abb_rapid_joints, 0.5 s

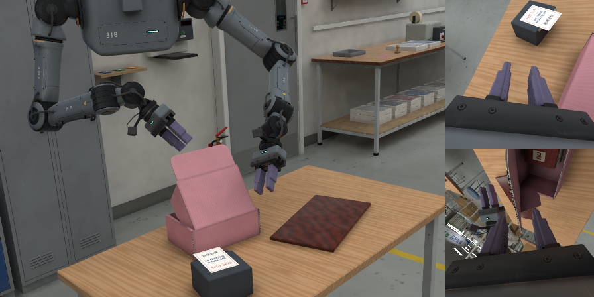R joints 4 15 -37 117 -49 -54 -23, 370 74 1076, 35 61 -71, -73 -29 -61, 40. L joints 20 50 -53 86 -11 -6 -158, 560 256 965, 68 -43 -59, -71 -59 -38, 30. Torso joints 636. Base. Camera 1877 -239 1502, -92 27 -28, 29 95 -6
T_ROB_R: MoveAbsJ [4.3,14.7,-37.4,116.8,-49.0,-54.2,-23.2], vmax, fine, tool0;
T_ROB_R: g_MoveTo 40.3;
T_ROB_L: MoveAbsJ [19.9,50.4,-52.7,86.3,-11.0,-6.1,-157.6], vmax, fine, tool0;
T_ROB_L: g_MoveTo 30.2;
Set_torso [636.4];
Set_base [0.0,0.0,0.0];

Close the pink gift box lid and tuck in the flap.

T_ROB_R: MoveAbsJ [5.2,13.7,-35.3,115.6,-53.6,-51.0,-17.0], vmax, fine, tool0;
T_ROB_L: MoveAbsJ [47.1,27.6,-66.1,60.3,-58.7,-19.6,-146.1], vmax, fine, tool0;
